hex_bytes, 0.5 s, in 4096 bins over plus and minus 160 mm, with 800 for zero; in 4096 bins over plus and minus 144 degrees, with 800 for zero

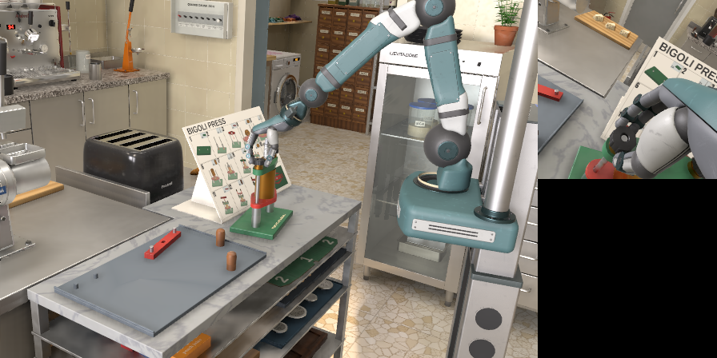R -1 457 1459, -15 97 -22, -84 0 55, 25, tips 6 27 123, 24 66 125, 6 67 125. Base. Camera 670, 2 33 94, 100 -6 0

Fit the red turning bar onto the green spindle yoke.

7FD8077FD8057E97E49CE8577C080D80184780180C839801801800801
